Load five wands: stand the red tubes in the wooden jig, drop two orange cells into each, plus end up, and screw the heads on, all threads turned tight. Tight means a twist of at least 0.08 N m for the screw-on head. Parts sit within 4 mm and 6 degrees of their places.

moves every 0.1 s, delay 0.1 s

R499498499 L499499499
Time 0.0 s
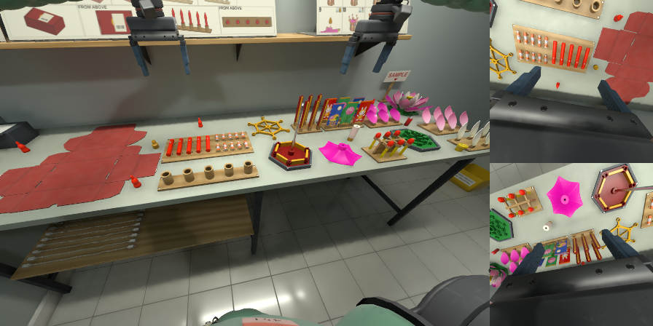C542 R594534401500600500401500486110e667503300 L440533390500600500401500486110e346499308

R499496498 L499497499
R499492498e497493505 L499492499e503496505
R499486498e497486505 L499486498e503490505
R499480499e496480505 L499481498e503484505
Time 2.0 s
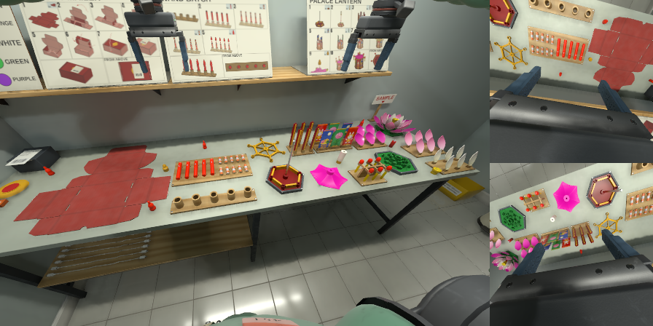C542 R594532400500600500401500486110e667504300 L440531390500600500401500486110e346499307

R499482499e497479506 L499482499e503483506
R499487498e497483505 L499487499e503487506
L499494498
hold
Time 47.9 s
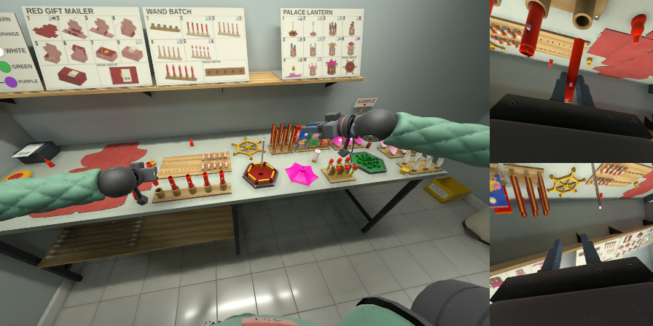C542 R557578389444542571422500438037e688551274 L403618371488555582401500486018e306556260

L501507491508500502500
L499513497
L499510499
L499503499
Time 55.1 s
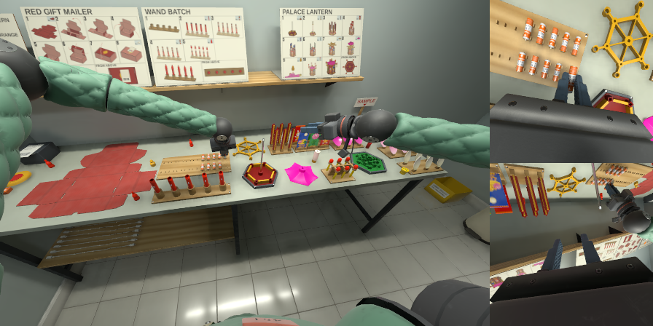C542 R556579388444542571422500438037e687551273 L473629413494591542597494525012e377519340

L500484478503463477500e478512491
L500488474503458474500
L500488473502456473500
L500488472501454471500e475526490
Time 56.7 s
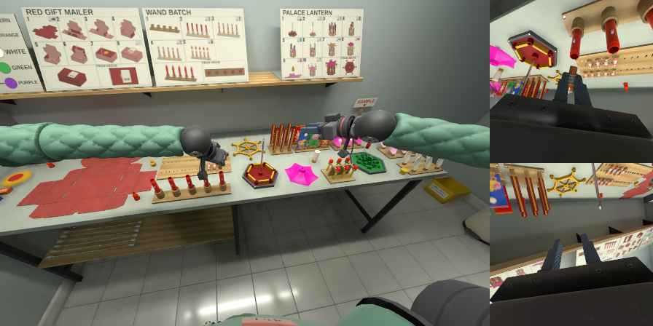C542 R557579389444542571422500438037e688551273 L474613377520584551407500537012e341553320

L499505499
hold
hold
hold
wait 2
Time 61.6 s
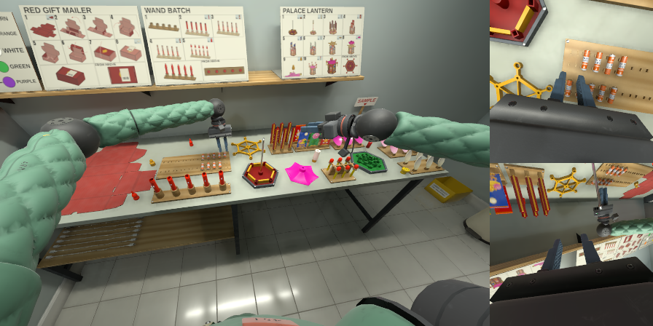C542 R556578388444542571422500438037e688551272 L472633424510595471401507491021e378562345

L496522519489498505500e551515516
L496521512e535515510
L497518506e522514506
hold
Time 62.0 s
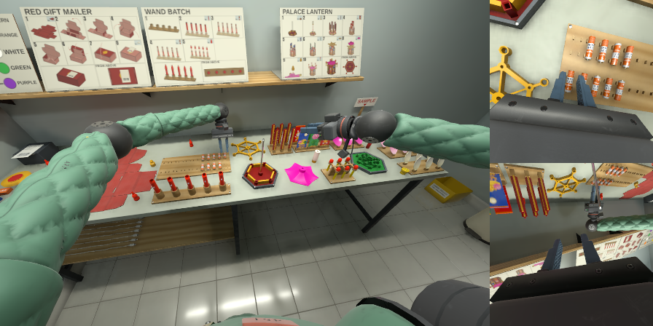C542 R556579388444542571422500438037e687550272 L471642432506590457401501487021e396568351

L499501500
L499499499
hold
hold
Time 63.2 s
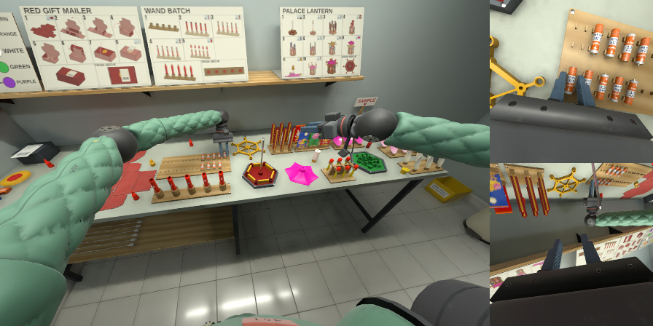C542 R556578388444542571422500438037e688551272 L470649433506591458401500486013e398572352

hold
L499498498
L499491498
L499481498
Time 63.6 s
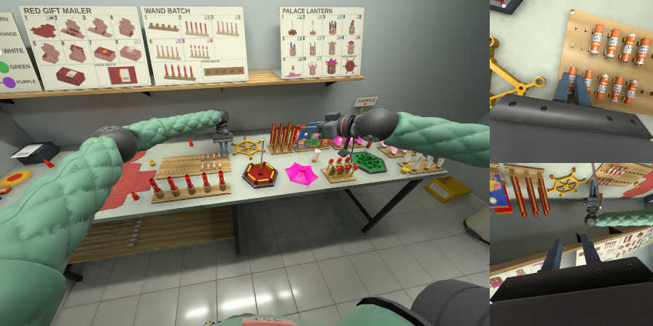C542 R556578388444542571422500438037e687550273 L470649433506591458401500486012e398572352

L500467497502501499500e500484502
L500459492504502499500
L500460481509504497500
L501469469514506495500
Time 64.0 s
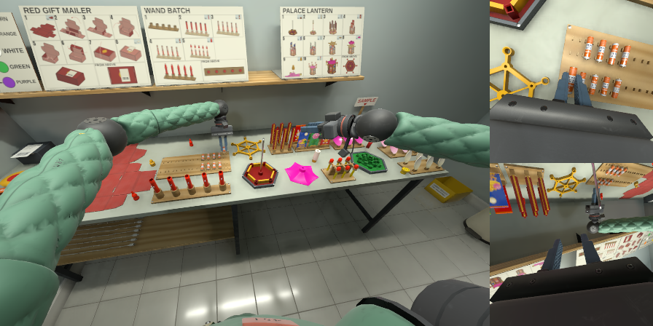C542 R556578388444542571422500438037e687551272 L471636430506592462401501489012e393565351

L501476460519508494500
L502479454523510494500e449488475
L503480451525511494500e450486472
L504479449526511495500
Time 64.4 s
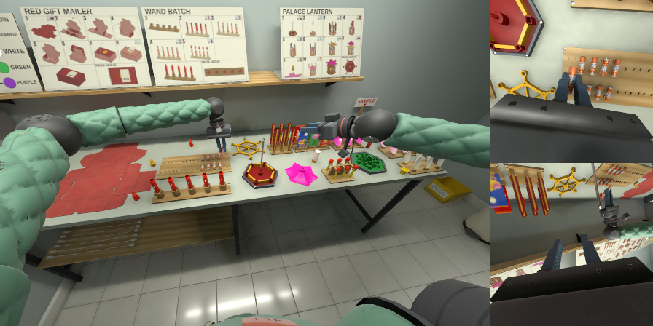C542 R556579388444542571422500438037e688551273 L472627414510599490401511503012e370559341

L504479446527512496500
L503476448526512498500
L503477448526511499500
L503478452525510500500e477495479
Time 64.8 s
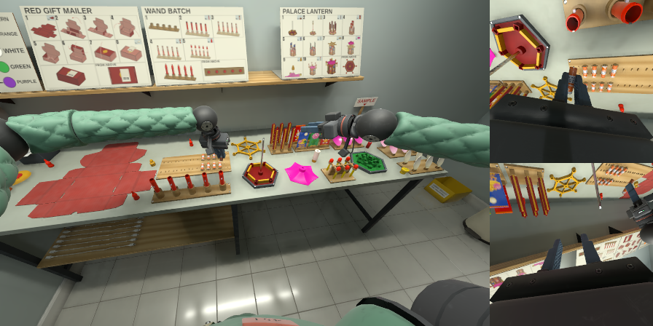C542 R557578389444542571422500438037e688551273 L473617392516595528404509525012e350552328

L502484461520508500500e483498484
L502492472514506500500e489502490
L501503484508503500500
L500511493
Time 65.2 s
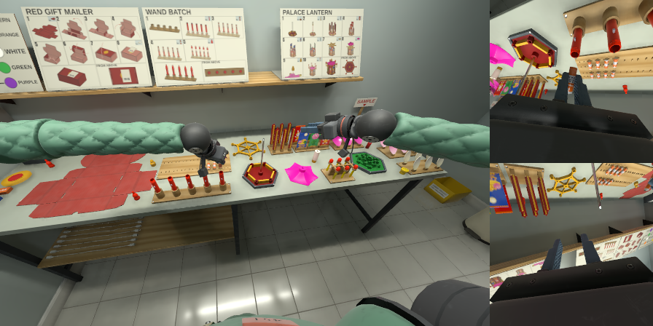C542 R557579389444542571422500438037e688551273 L474612378521584550407501537012e342551321

L499510498
hold
hold
hold
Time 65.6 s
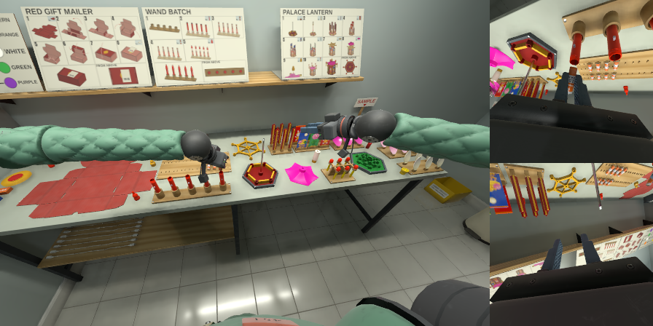C542 R557579389444542571422500438037e688551273 L474616377521584551407501537012e341554320

hold
L499503499500501501500
L499507499
L500508499
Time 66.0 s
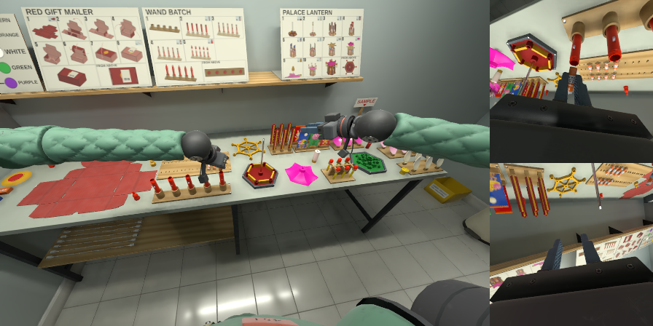C542 R557579389444542571422500438037e688551273 L474617377520584550407500537012e341554320

L500505499501500500500
L500502500503500499500
L500500501506500498500
L499500499512500495500
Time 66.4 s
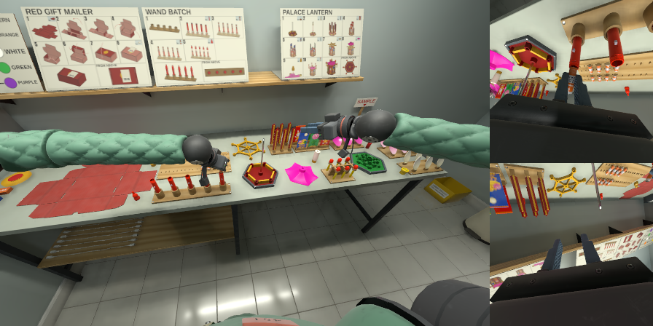C542 R557579389444542571422500438037e688551273 L475619377521582553407500537012e341556320

L498500497518500493500
L497501496521500492500e487530483
L498502496522500492500
L499503495522500492500
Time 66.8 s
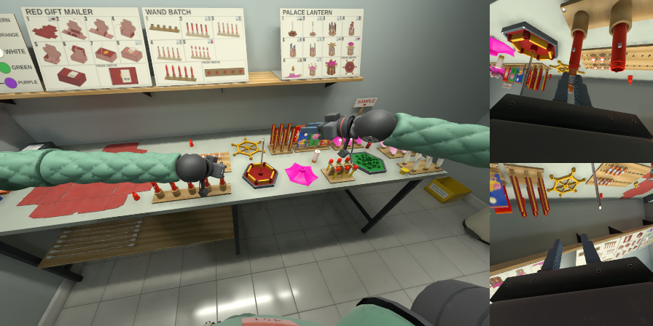C542 R557579389444542571422500438037e688551273 L474619376528564572407499537012e337565315

L498503495521500492500
L498500496514500494500
L499499498
hold
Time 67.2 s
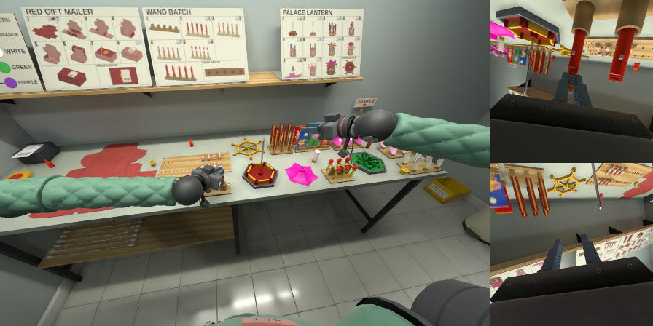C542 R557579389444542571422500438037e688551273 L474621375533542584407500537012e333581307

hold
L499499499500500500510
L499499499500500500509
hold
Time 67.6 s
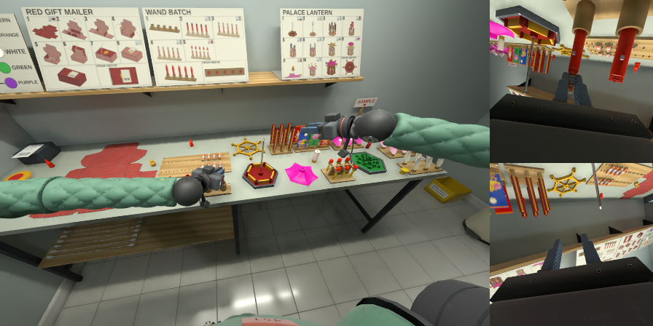C542 R557579389444542571422500438037e688551273 L474621375533542584407500537013e333581306

hold
hold
hold
L499497499
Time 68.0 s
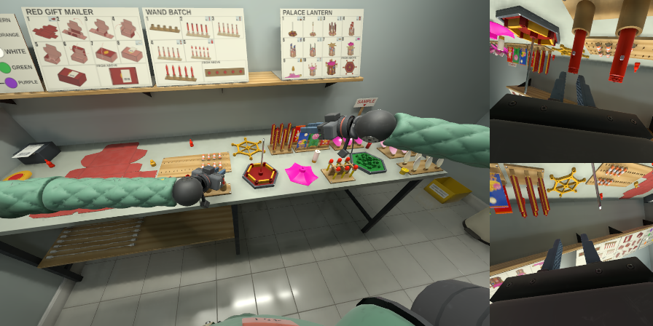C542 R557579389444542571422500438037e688551273 L474621375533542584407500537021e333581307

L499489499
L499482499499500500500e500485505
L499483503494500500500
L498490509488499500500
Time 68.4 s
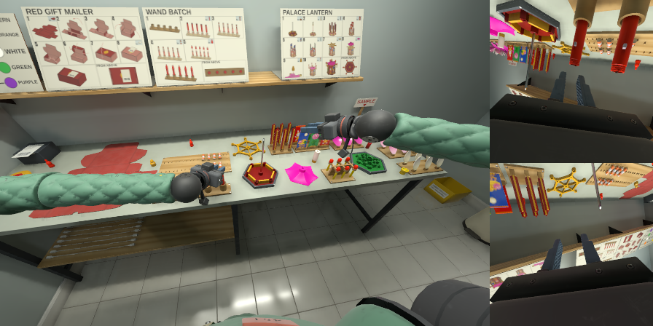C542 R557579389444542571422500438037e688551273 L474616375533543584407500537021e333578307

L496503517479498500500
L495514522470496500500e511465520
L494518524466495501500e516465524
L494517525465494502500e521485525
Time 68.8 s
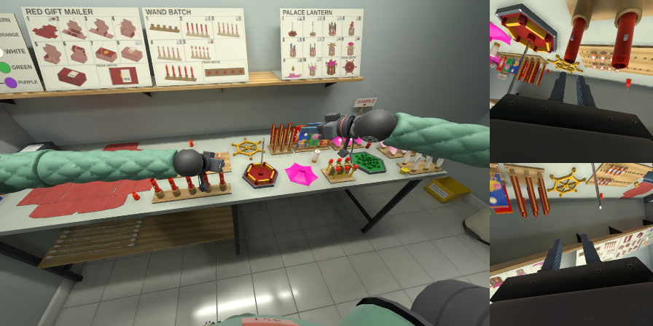C542 R557579389444542571422500438037e688551274 L472619384530569565406512531021e335567312

L494516523466493502500e523511523
L494517523463492503500e532510530
L493519525459491506500
L493517528457490508500
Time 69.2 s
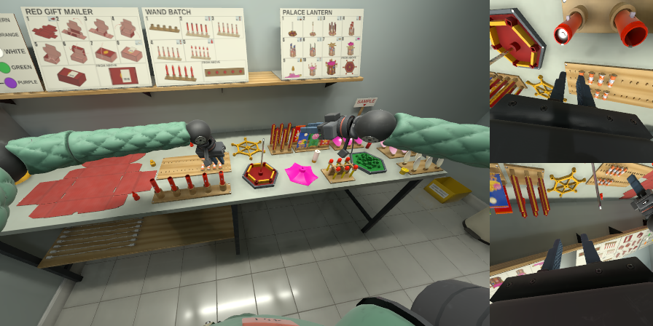C542 R557579389444542571422500438037e688551273 L470627395521595523402518512021e344565322

L493517528458490509500
L493515526462490510500
L494517522471493508500
L495520517482496506500
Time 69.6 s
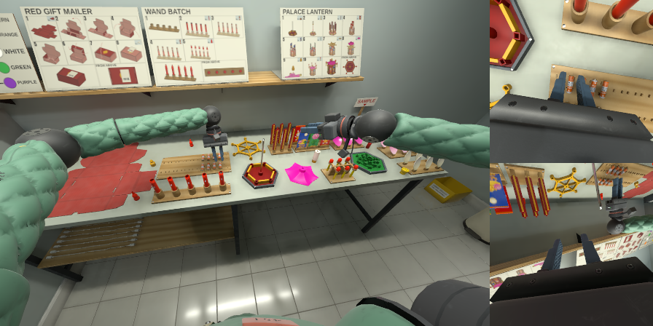C542 R557579389444542571422500438037e688551273 L467635407508594468401505490021e366566338

L495522511492498504500e529512514
L497519507
L498511504
hold
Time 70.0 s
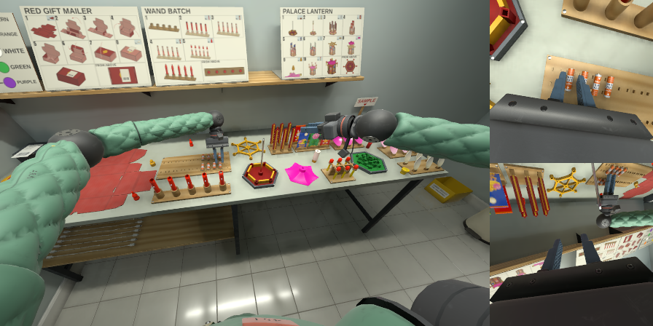C542 R556578388444542571422500438037e688551272 L466643412505590457401500487021e377570344

hold
hold
L499505499
L499510499
L499513499
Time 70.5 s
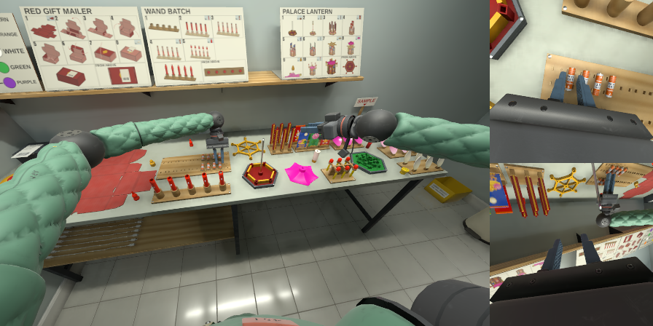C542 R556579388444542571422500438037e688551273 L466645412505591458401500487021e377571344

L499512499501500499500
L500507499
L500501499501499500479
L500499499
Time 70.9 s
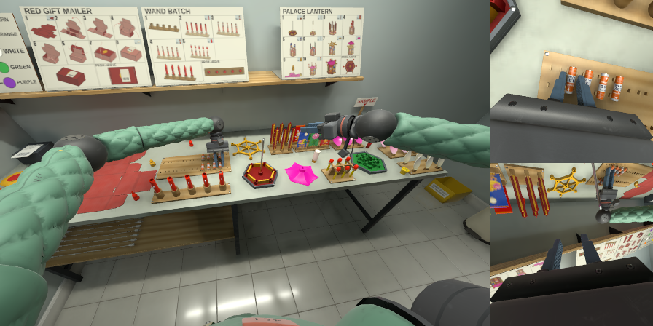C542 R556579388444542571422500438037e688551273 L466650412506591458401501487021e378574343

L499499499500500500500
hold
L499497499
L499491499
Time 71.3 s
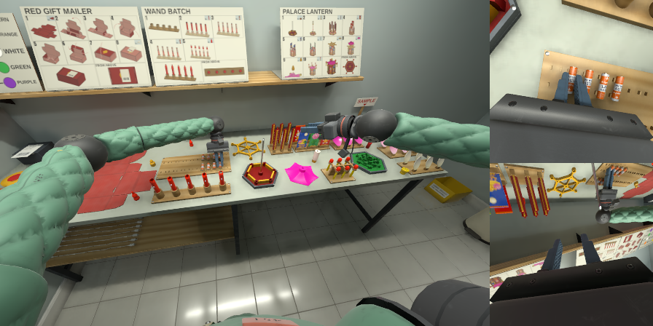C542 R556579388444542571422500438037e688551273 L466650412506591459401500487012e378574344

L499481498
L499468497502501499500e499484502
L498459494504502499500
L496459485510504497500
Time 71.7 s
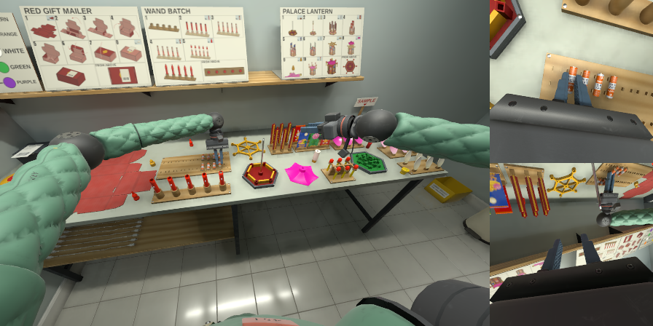C542 R556579388444542571422500438037e688551272 L466643412506591459401501487012e376570343

L494467474518507494500
L491471464526511493500
L489473457531514493500
L489471453535516494500e443488454
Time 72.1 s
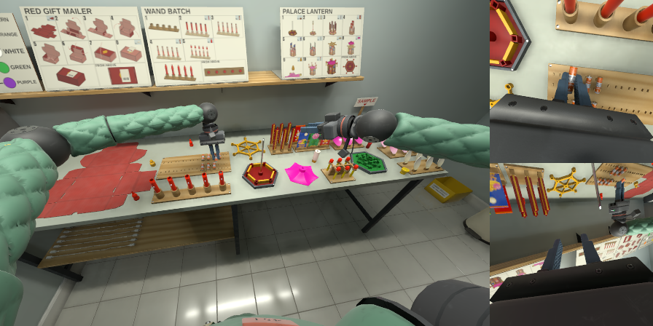C542 R556578388444542571422500438037e688551272 L464629402509598483400509499012e359562334

L489471453535516496500e448488453
L490472456533514498500
L491475460530512499500
L494482469523509500500
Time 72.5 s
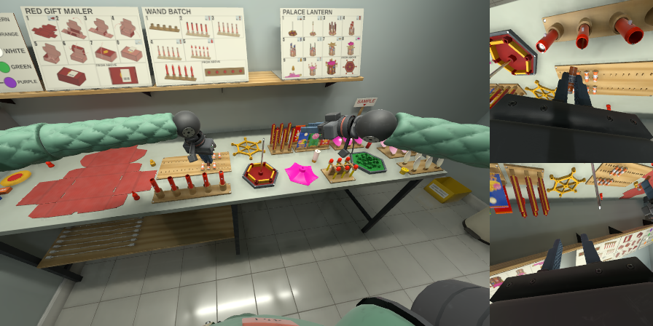C542 R557578389444542571422500438037e688551273 L459616384517594530404509527012e336557314

L495492480515506501500
L497503490508503501500
L499511496
L499509499
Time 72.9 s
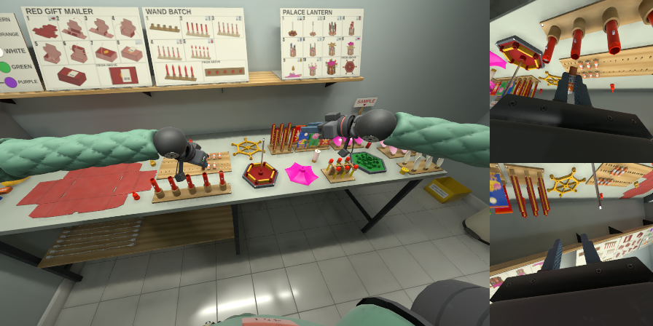C542 R557578389444542571422500438037e688551274 L457613375520584551407500537012e328559305

hold
hold
hold
L499502498
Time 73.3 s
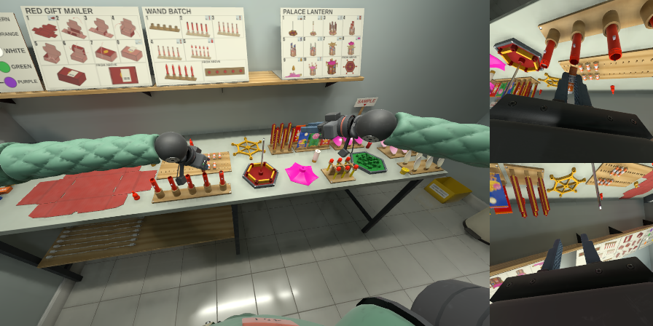C542 R557578389444542571422500438037e688551273 L457615374520584551407500537012e328560304

L500506498
L500506499
L499504500500500499500
L499502500502500498500e500502499
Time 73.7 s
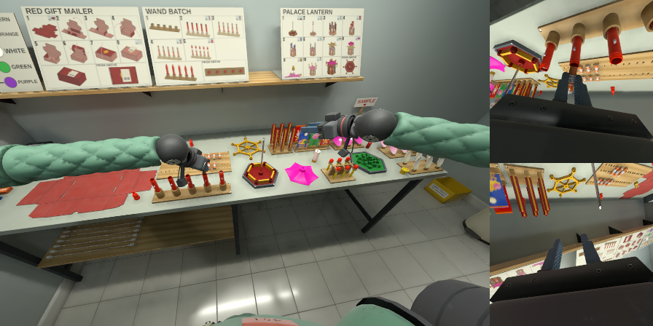C542 R557578389444542571422500438037e688551273 L457617374520584551407500537012e328562304

L500501500506500498500
L500500499512500496500
L498500497517500493500
L498500495521500491500
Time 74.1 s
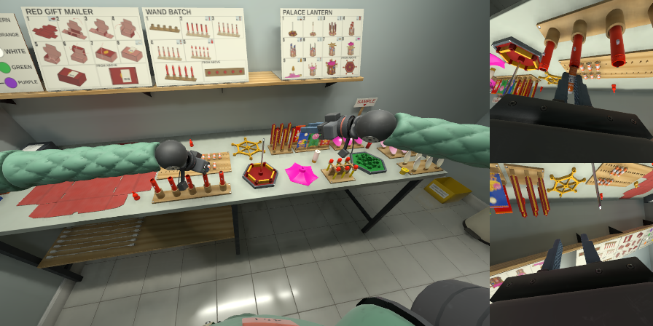C542 R557579389444542571422500438037e688551273 L457619375523578558407500537012e326565302

L497500495522500491500
L498501495523500491500
L499502495521500492500e493534475
L499501496514500495500e497521485
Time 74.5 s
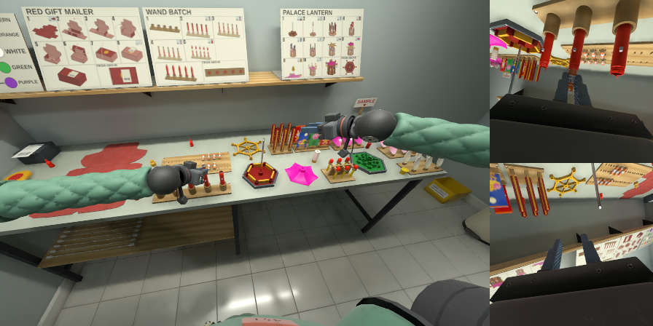C542 R557579389444542571422500438037e688551274 L457620373532553578407501537012e321579290

hold
hold
hold
L499499499500500500510
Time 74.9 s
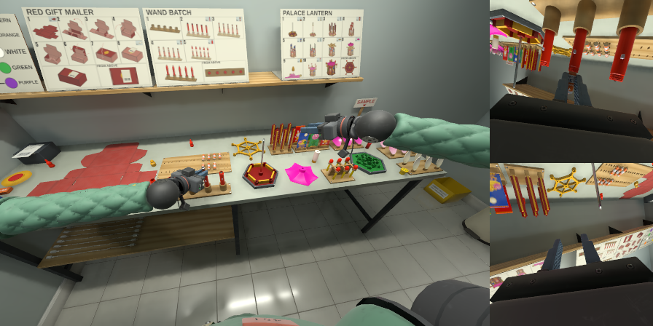C542 R557579389444542571422500438037e688551274 L457620373534542584407500537012e320584286

L499499499500500500509
hold
hold
hold
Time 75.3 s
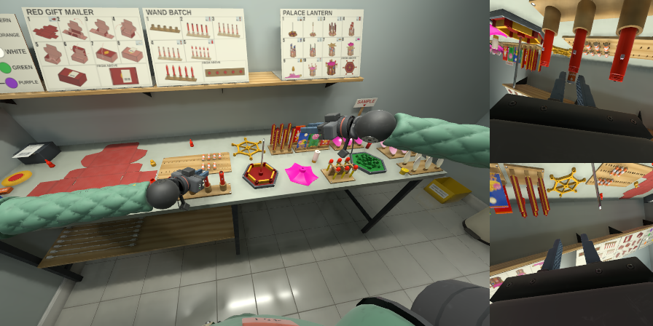C542 R557579389444542571422500438037e688551274 L457620373534542584407500537021e320584286

hold
L499497499
L499490499
L499483499
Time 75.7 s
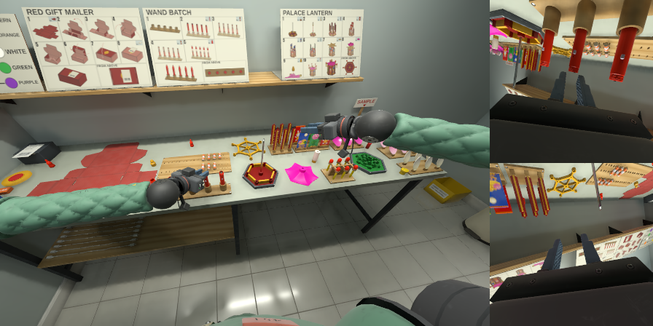C542 R557579389444542571422500438037e688551274 L457620373534542584407500537021e320584286

L500483504496500499500
L501488511490499499500
L503501523481498500500e512474531
L504512534473497500500e518469541
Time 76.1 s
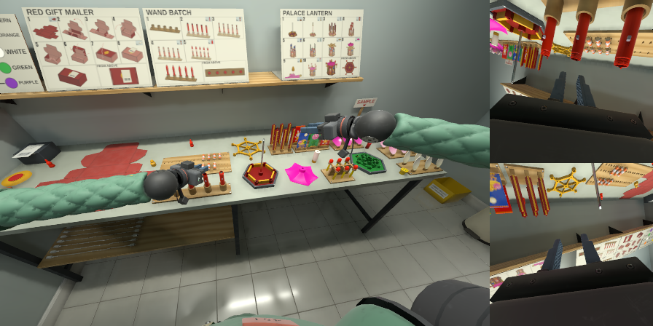C542 R557579389444542571422500438037e688551274 L457615375534547581407503537021e320579289

L504516539468495500500
L504517539466494500500
L504517540465493501500e537496548
L504518544461491503500e547503554
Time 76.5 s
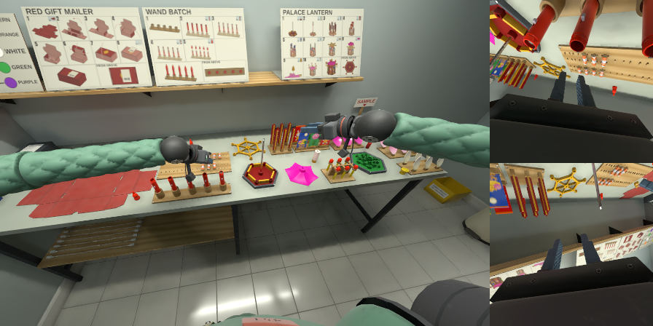C542 R557579389444542571422500438037e688551273 L459621391529578555405517526021e330567306

L505519545458490504500
L506516545460490505500
L506515541463490507500
L505512537467491508500
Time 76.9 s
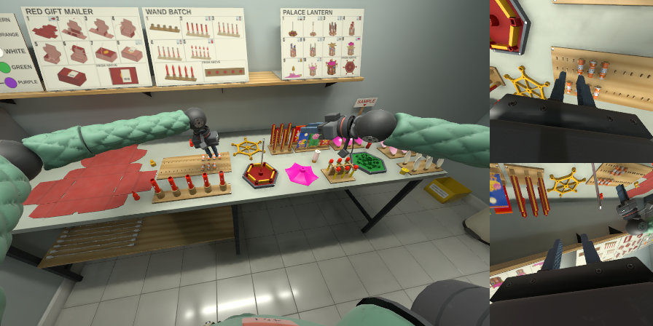C542 R557579389444542571422500438037e688551273 L461630411519598506402519501021e352567329

L504511534470492508500e576499546
L501514529477494507500e569502536
L499518524486496506500e557509525
L497522516493498504500e542513516
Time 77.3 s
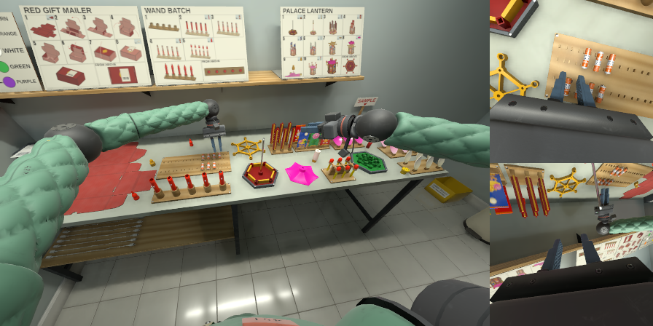C542 R556578388444542571422500438037e688551272 L463635426510593464401505484021e380567346

L497521510
L497512504
L498505500
hold
